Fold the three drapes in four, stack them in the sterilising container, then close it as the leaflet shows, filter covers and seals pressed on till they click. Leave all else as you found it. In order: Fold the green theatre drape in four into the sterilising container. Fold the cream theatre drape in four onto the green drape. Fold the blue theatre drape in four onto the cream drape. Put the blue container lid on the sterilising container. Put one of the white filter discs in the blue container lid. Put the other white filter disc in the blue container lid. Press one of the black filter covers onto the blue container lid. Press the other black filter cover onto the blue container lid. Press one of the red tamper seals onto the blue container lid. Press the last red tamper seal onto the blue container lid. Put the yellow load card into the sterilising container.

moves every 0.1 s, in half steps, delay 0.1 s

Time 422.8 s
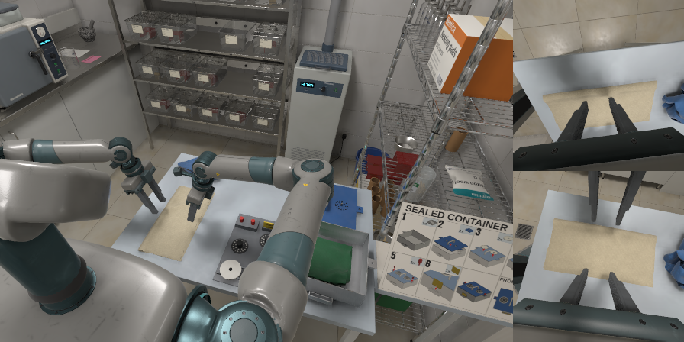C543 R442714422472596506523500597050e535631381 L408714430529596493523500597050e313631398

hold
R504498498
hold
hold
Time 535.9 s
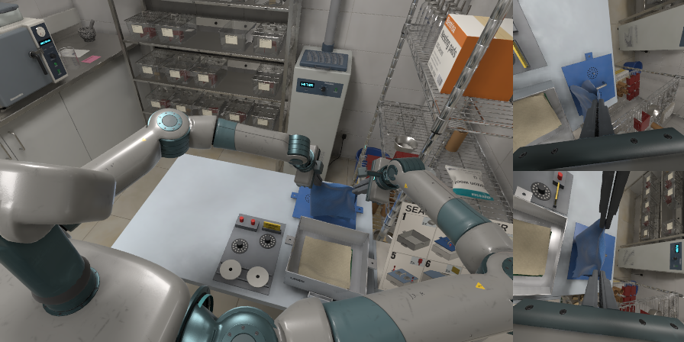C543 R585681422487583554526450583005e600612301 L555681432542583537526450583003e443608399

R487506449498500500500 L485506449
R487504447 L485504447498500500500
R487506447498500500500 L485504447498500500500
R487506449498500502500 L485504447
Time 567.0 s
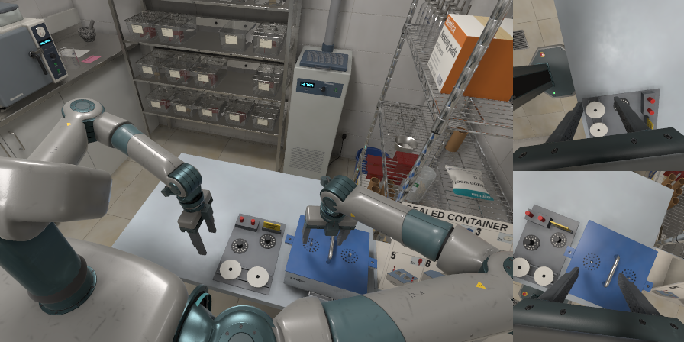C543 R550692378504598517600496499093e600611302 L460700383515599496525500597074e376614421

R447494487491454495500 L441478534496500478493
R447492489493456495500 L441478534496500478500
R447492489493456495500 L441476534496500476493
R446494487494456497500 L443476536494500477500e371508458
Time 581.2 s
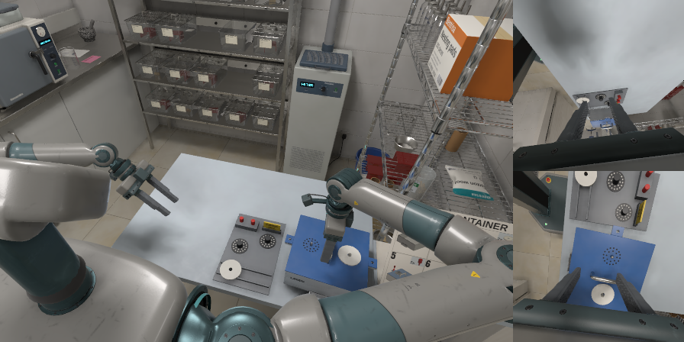C543 R551694374501600500525500597085e598608306 L429692410569571482524500597050e305629391

R391502491
R391502491
R389504493
R385512495e459494598
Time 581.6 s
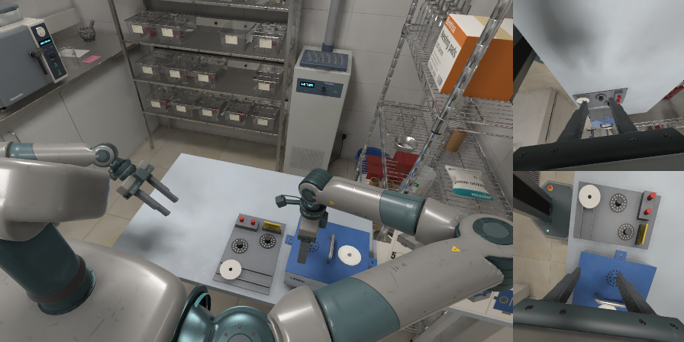C543 R534694373501600500525500597085e595606318 L429692410569571482524500597050e305629391

R379522496e447498612
R375532496e439506618
R373536494e428518624
R373538496e421522622
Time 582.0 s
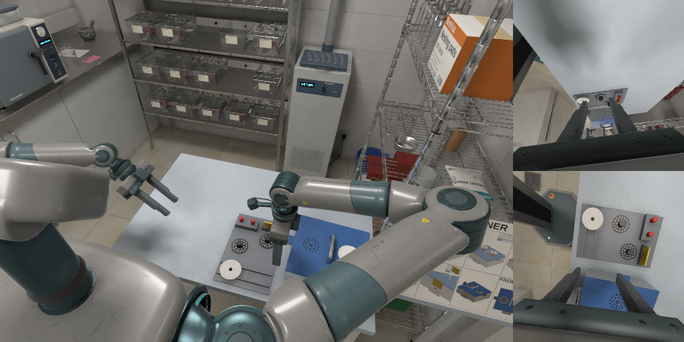C543 R518696373501600500525500597085e587606335 L429692410569571483524500597050e304629391

R373538496e411526621
R373538496e407532616
R379538496e404538606
R401544496e416542585
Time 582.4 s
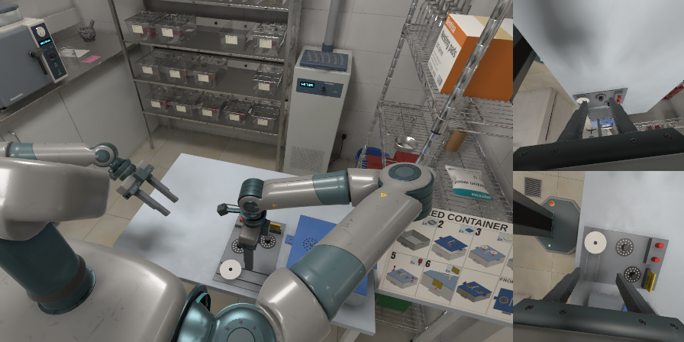C543 R495703373501600500525500597085e573609354 L428692410569571482524500597050e304629391

R431552497e439548558
R453558496e460552538
R465562495e466554527 Le504500504
R478568496e478558518
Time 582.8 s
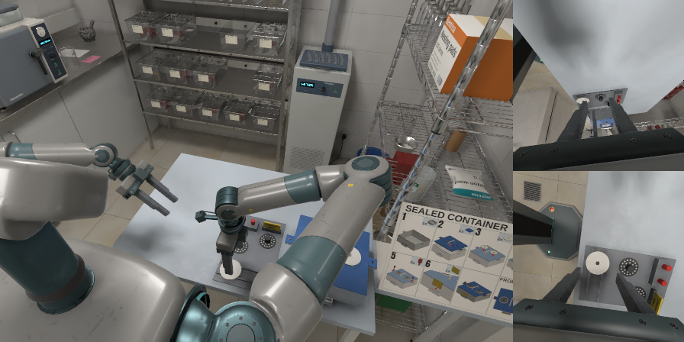C543 R482711372501600500525500597085e561616366 L428692410569570482524500597050e304629391

R488574497e485558512
R498568498
R500554498
R502530498
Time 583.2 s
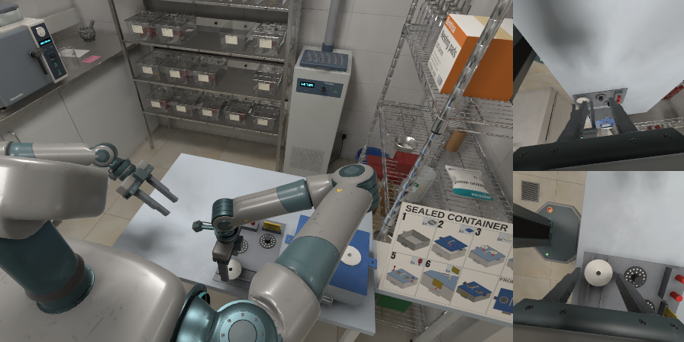C543 R479723372500600500525500597085e558625369 L428692410569570482524500597050e304628391

hold
hold
hold
hold
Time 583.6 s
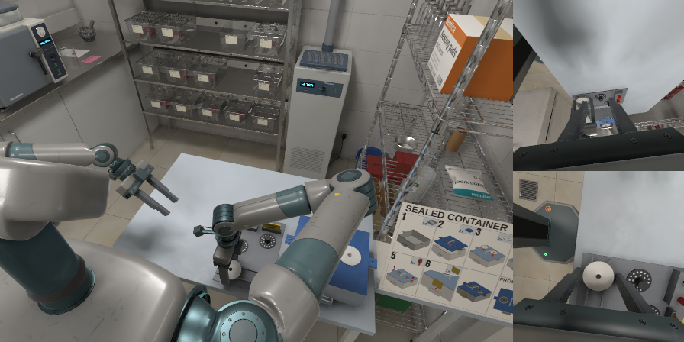C543 R479727372500600500525500597085e558628369 L428692410569570483524500597050e304628391

hold
hold
R504500498
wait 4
R500498498500500500497
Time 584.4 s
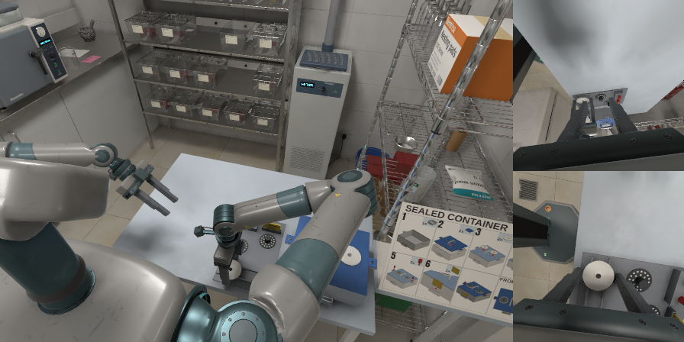C543 R479727372500600500525500597085e558628368 L428692410569570482524500597050e304628391

R500498498500500500496
hold
R502498498500500500497
hold
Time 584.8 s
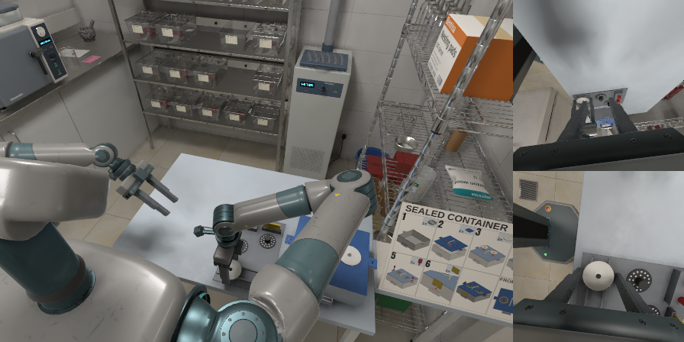C543 R479727372500600500525500597077e558628369 L428692410569570482524500597050e304628391

R502498498500500500497
hold
R502500498500500500497
hold
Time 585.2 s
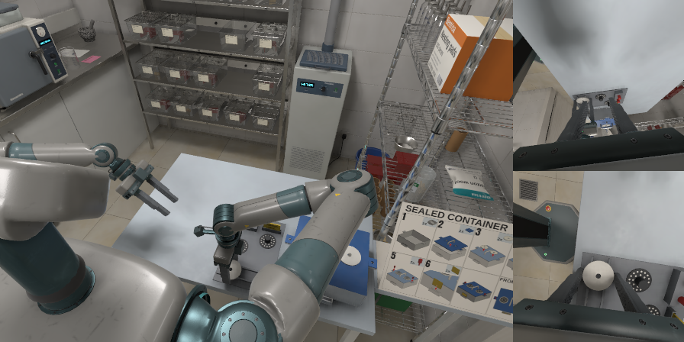C543 R479727372500600500525500597072e558628369 L428692410569570482524500597050e304628391

R500500498500500500497
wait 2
R502500496500500502496
R502500496502500502509
hold
R502500498500500500500
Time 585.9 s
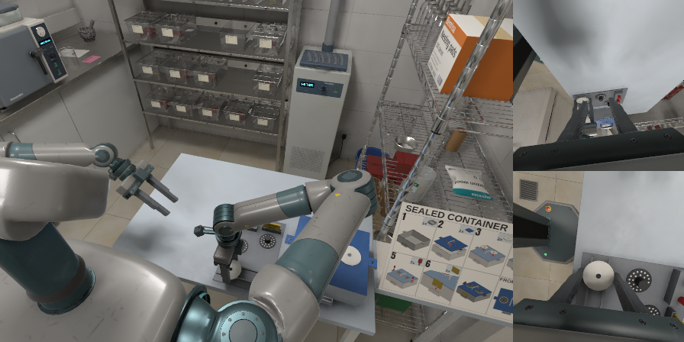C543 R479727372500600500525500597071e558628368 L428692410569570482524500597050e304628391

hold
hold
hold
hold
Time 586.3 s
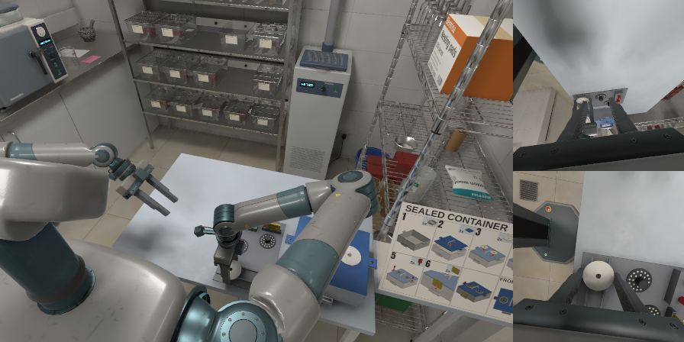C543 R479727372500600500525500597071e558629368 L428692410569570482524500597050e304628391

R500488498
R500474498
R500464498
R504458498
R518450498e517458488
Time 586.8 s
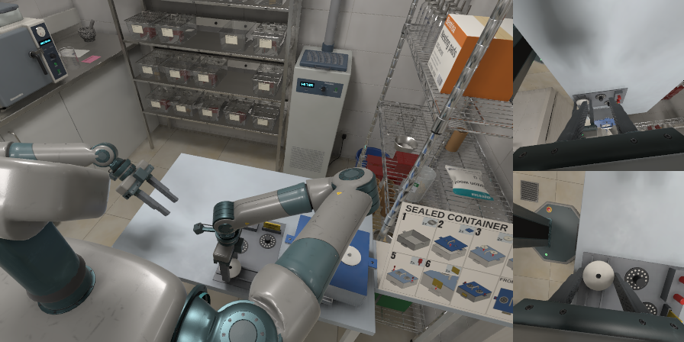C543 R479724372500600500525500597071e558627368 L428692411569570482524500597050e304628391

R532440501e530444477
R544430502
R550426501
R551426503
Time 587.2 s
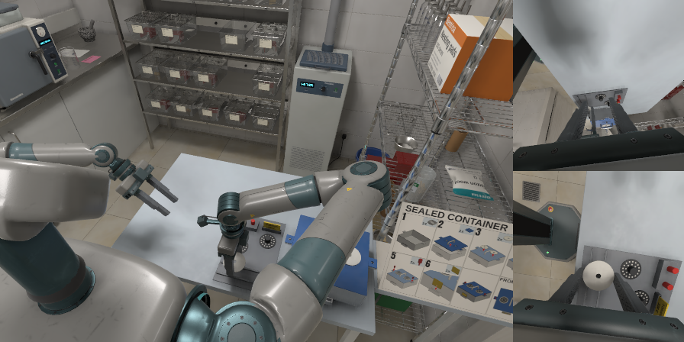C543 R484714373500600500525500597071e562619365 L428692410569570482524500597050e304629391

R555430503
R567444508
R584460514e561466430
R596474517
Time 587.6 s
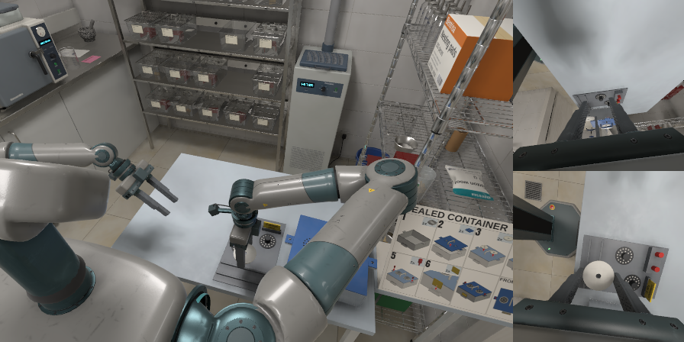C543 R493704374500600500525500597071e570610357 L428692410569570482524500597050e304629391

R602480518
R604484518
R604484520
R604484520e551492421
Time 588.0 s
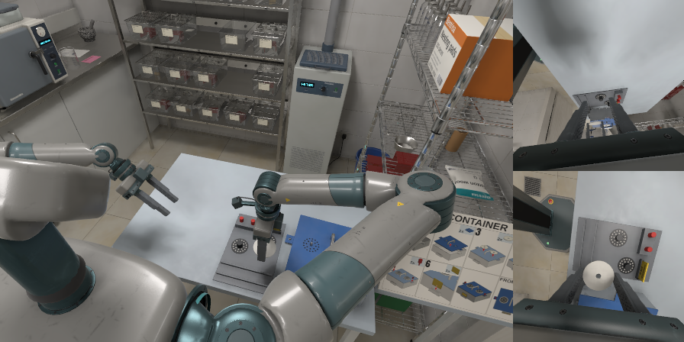C543 R509700378499600500525500597071e581607344 L428692410569570482524500597050e304628391

R602482520
R602482518
R602484518
R598494517
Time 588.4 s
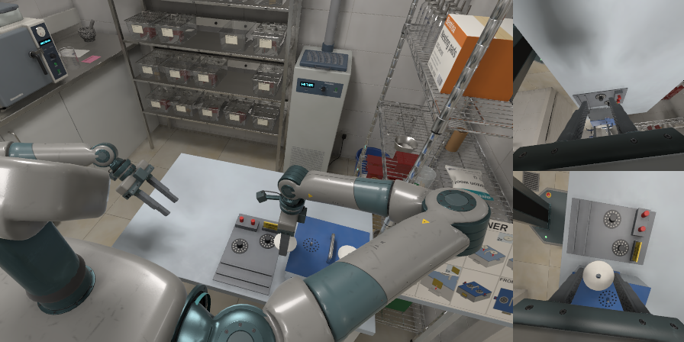C543 R525698381499600500525500597071e589606332 L428692410569570483524500597050e304628391

R592502517
R586510516e516508462
R580514514
R557518511
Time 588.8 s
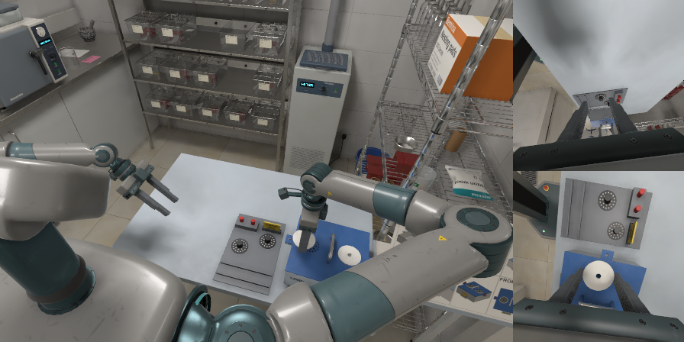C543 R540698384499600500525501597071e593608323 L429692410569570483524500597050e304628391

R533522505
R512528501
R504528500
R500520498
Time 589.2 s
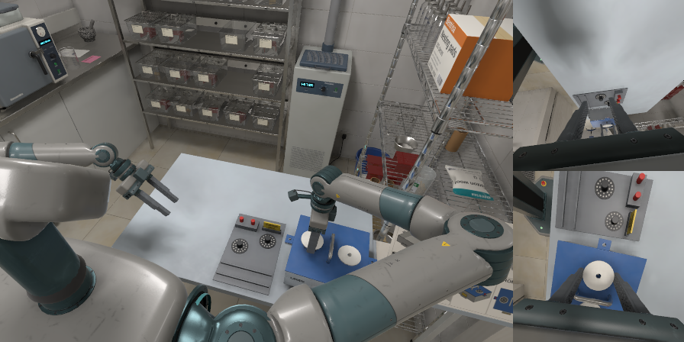C543 R546702385500600500525500597071e594609320 L429692410569571483524500597050e304628391

hold
R498502498502500500500
hold
hold
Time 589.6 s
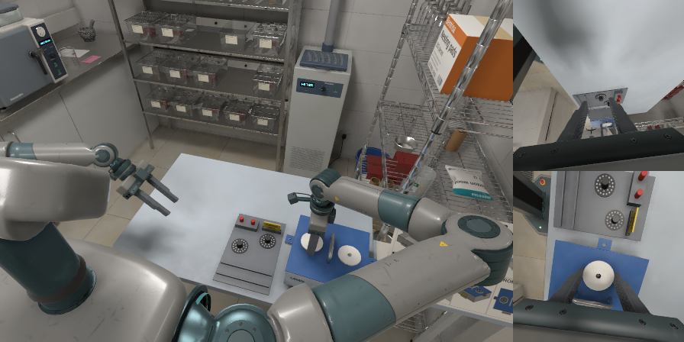C543 R546704385500600500525500597071e594611320 L429692410569571482524500597050e304628391

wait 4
R498498498
hold
hold
hold
R500500498
R500502496
R500506496
R500508496
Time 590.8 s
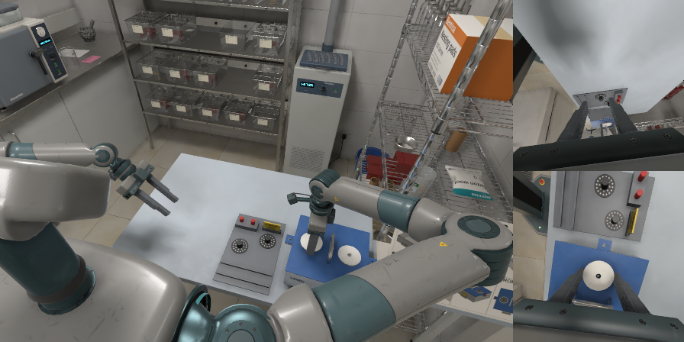C543 R545705385500600500525500597071e594611320 L428692410569570482524500597050e304628391

R500508498
R500508498
R500510498
hold
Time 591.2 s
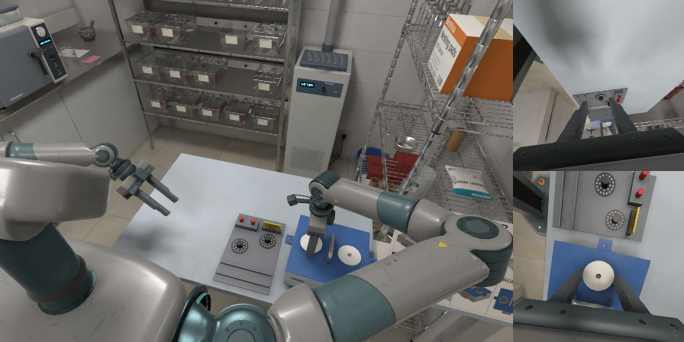C543 R545706385500600500525500597071e594612320 L429692410569571483524500597050e304628391

hold
hold
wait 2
R500500498500500500513
hold
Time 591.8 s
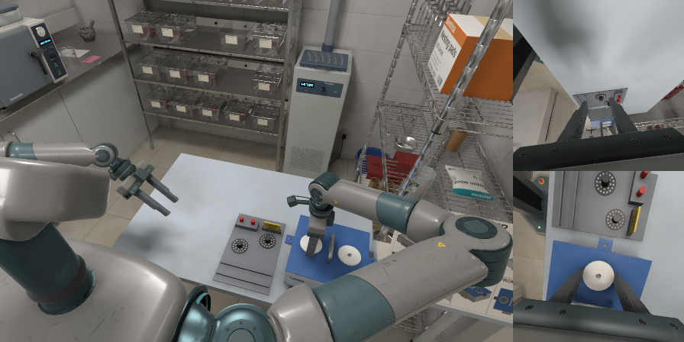C543 R545707385500600500525500597071e594612321 L428692410569570483524500597050e304628391

hold
hold
hold
hold
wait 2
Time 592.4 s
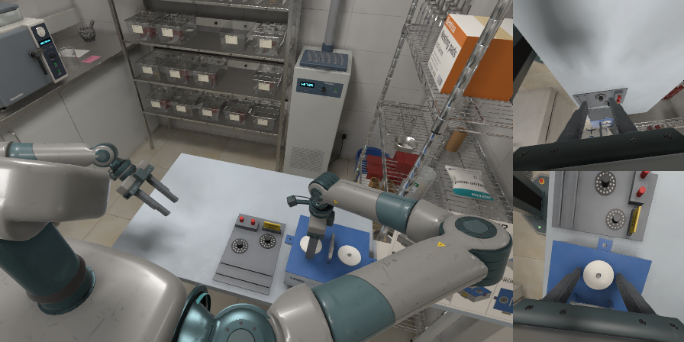C543 R545707385500600500525500597084e594612321 L428692410569570483524500597050e304628391

R498474500
R496452500
R496450500
R498466498
hold
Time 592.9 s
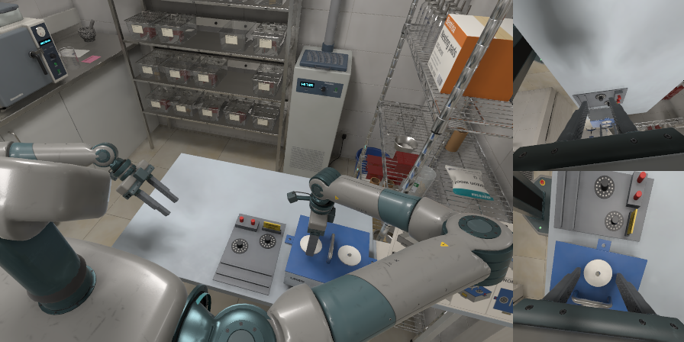C543 R545702385500600500525500597084e594610320 L429692410569570482524500597050e304628391

hold
hold
hold
R477492508500500500497e487488529
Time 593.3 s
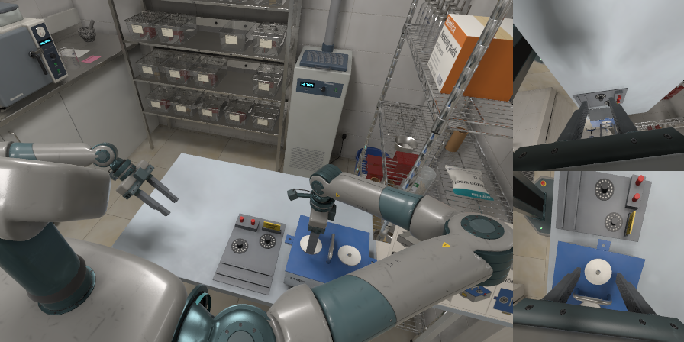C543 R545700385500600500525500597084e594610320 L429692410569571482524500597050e304628391

R455484516500500500496
R438478524
R432478527500500498497
R429490531
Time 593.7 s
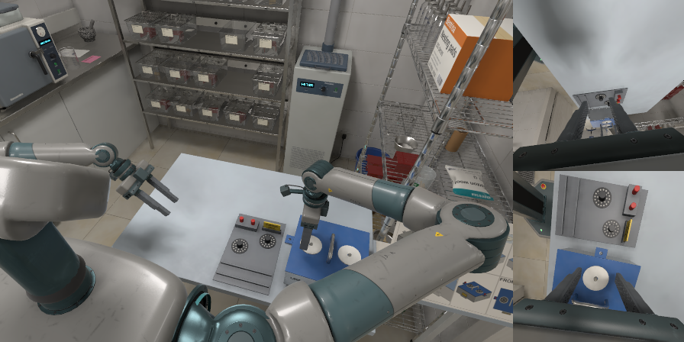C543 R540699388500600500525500597080e592608325 L429692410569571483524500597050e305628391

R425502533500500500497
R423514536e455500579
R423518536500500502497
R423520538
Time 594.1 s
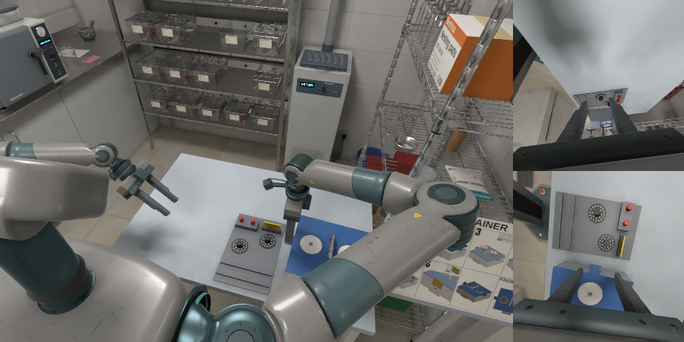C543 R527699394500600500525500597071e586607336 L428692410569571482524500597050e305628391

R425520535500500500497
R437532530
R452544523500500500497
R464556518
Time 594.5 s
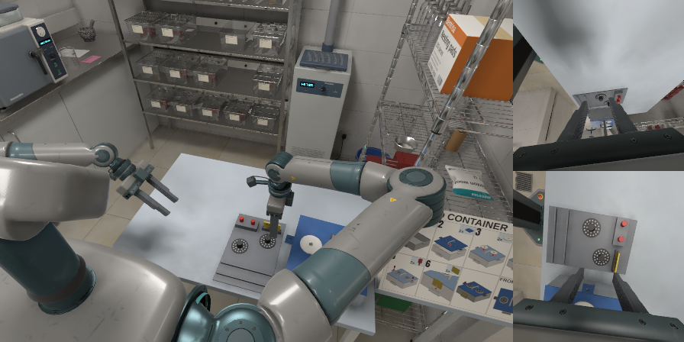C543 R516703399501600499525501597065e579608348 L428692410569570482524500597050e304628391

R469558515502500502497
R479556510
R488552505502500500497e486526519
R496548500
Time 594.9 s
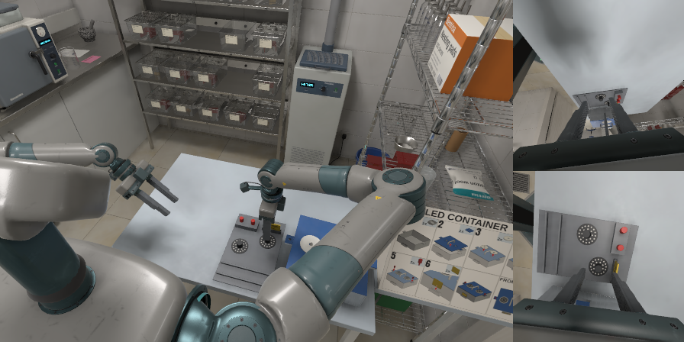C543 R511712402500600499525500597059e574614354 L428692410569570482524500597050e304628391

R500544498500498500497
R500530498
R502516498500500500497
hold
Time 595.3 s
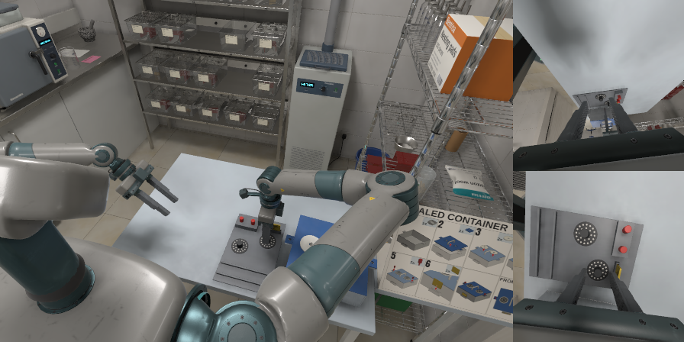C543 R511719402500600499525500597053e573617356 L428692410569570482524500597050e304628391

R500500496500500500497
hold
R500498498500500500497
hold
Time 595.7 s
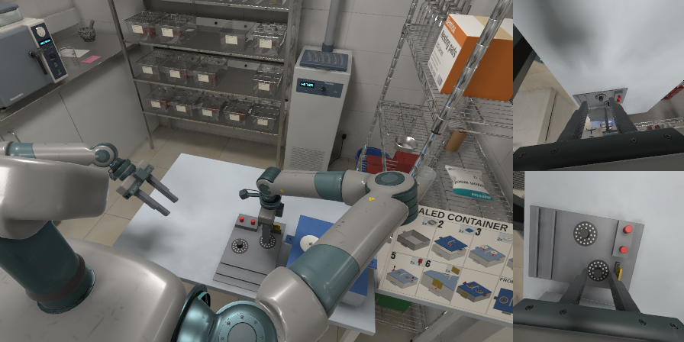C543 R511719402501600499525501597047e573618356 L428692410569570482524500597050e304628391

R502498498502500500497
hold
R502498496500500500497
hold
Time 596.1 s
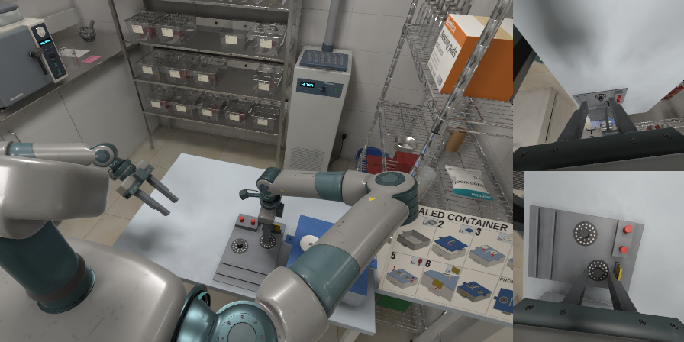C543 R511719402501600500525500597044e573618356 L428692410569570482524500597050e304628391

R500500498500500500497
hold
R500502498500500500493
R502510496500500502500
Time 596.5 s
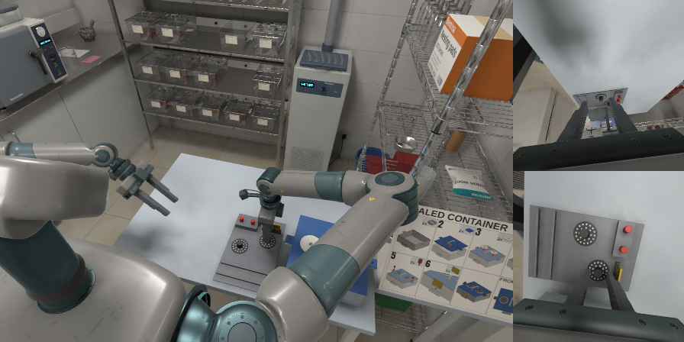C543 R511719402501600500525500597031e573618356 L428692410569570482524500597050e304628391

R502520496
R504528496
R502530496
R502530496
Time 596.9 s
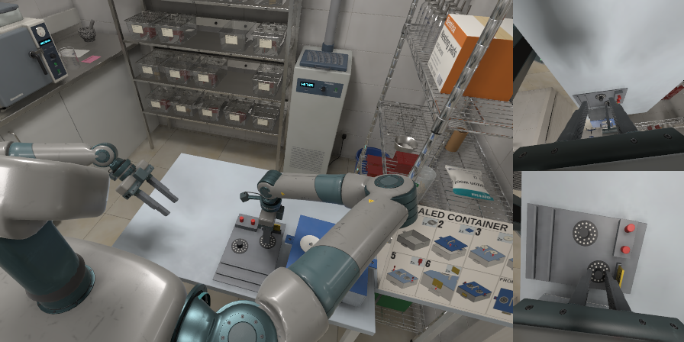C543 R511723402500600499525501597031e573619355 L428692410569570482524500597050e304628391

R500528496
hold
hold
R502502498
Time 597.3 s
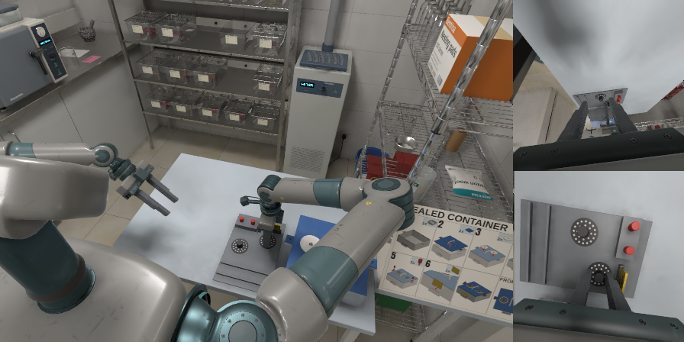C543 R511727402500600499525501597031e573622356 L428692410569570482524500597050e304628391

R502500498
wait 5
R502500498
hold
hold
R502500498500500500492
hold
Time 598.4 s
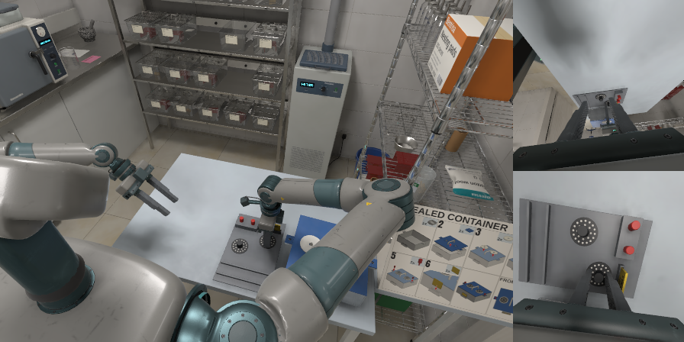C543 R511727402500600500525500597031e573623356 L428692410569570483524500597050e304628391

R502500498500500500492
hold
hold
hold
R500500498500500500492
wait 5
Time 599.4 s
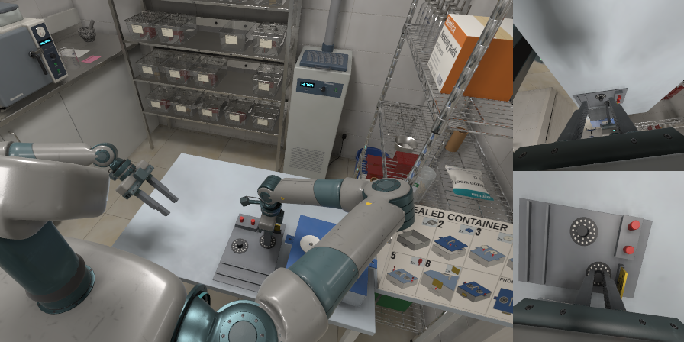C543 R511727402500600500525500597020e573623356 L428692410569570482524500597050e304628391

R500492498
R500482496
R500474498
R502470498
R502470498
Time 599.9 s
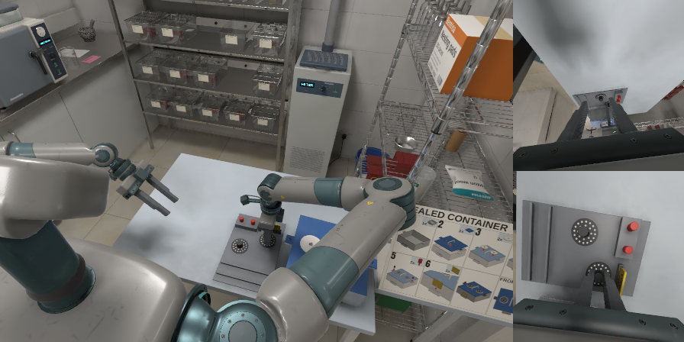C543 R511725402500600500525500597020e573622355 L428692410569570482524500597050e304628391

R502466498
R502446496
R503422494e507452489
R505400491e514438481
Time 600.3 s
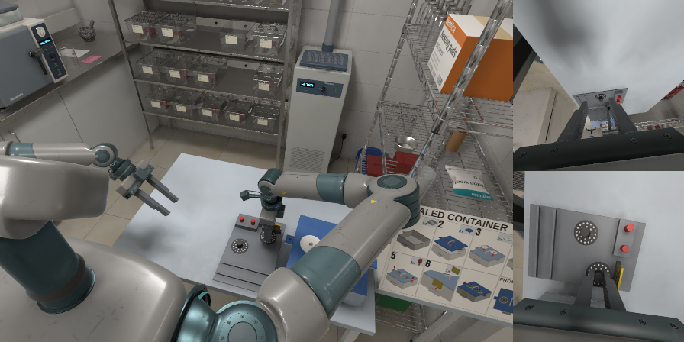C543 R511720402500600500525500597020e574619355 L428692410569570482524500597050e304628391

R511396489e516440476
R530410481e525448463
R554430473
R571446467
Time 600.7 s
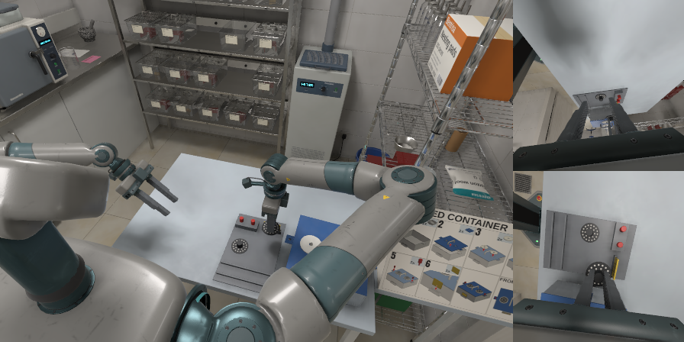C543 R514703400500600500525500597020e576609351 L428692410569570482524500597050e304628391

R581452462
R585456462500500500500
R585458462
R592470459e546494415
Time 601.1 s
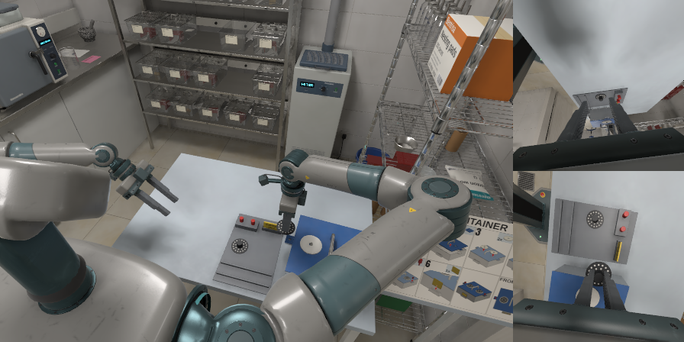C543 R526696395499600500525500597020e584605339 L428692410569570482524500597050e304628391

R600480458e544498411
R606492456e543506407
R610496453e541512404
R610496453e535516408
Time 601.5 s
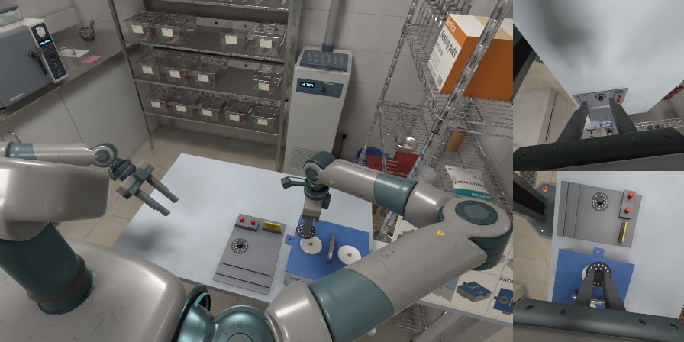C543 R540693389499600500525500597020e592605324 L428692410569570482524500597050e304628391

R610498453e531516409
R610498455e526514413
R608500455
R606512456
